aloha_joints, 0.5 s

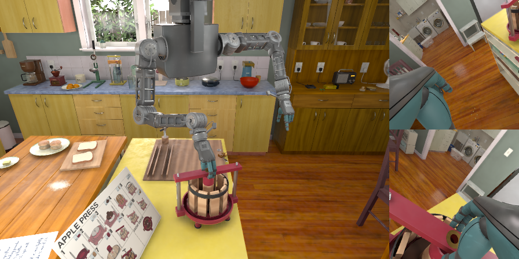R joints 6 12 -20 104 -5 -74 35, 533 -179 1087, 0 4 -100, 98 -20 0, 49, tips 15 15 125, 24 78 126, 6 79 125, -10 42 59. L joints 40 95 -81 120 47 -19 32, 389 404 1122, 0 0 -100, -94 33 0, 69, tips 15 12 123, 15 -102 125, 6 -43 74, -10 -40 67. Torso joints 738. Base. Camera 1245 -629 1692, -79 43 -44, 47 88 0
[0.705, 1.658, -1.408, 2.097, 0.828, -0.335, 0.559, 0.72, 0.015, 0.012, 0.123, 0.015, -0.102, 0.125, 0.006, -0.043, 0.074, -0.010, -0.040, 0.067, 0.109, 0.214, -0.345, 1.816, -0.084, -1.286, 0.607, 0.51, 0.015, 0.015, 0.125, 0.024, 0.078, 0.126, 0.006, 0.079, 0.125, -0.010, 0.042, 0.059, 0.738, 0.000, 0.000, 0.000]

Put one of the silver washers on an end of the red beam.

[0.687, 1.652, -1.468, 2.136, 0.639, -0.303, 0.679, 0.52, 0.015, -0.005, 0.122, 0.014, -0.091, 0.125, 0.006, -0.043, 0.075, -0.010, -0.041, 0.066, 0.111, 0.224, -0.333, 1.863, -0.065, -1.329, 0.590, 0.49, 0.015, 0.015, 0.125, 0.023, 0.078, 0.126, 0.006, 0.078, 0.125, -0.010, 0.041, 0.065, 0.738, 0.000, 0.000, 0.000]
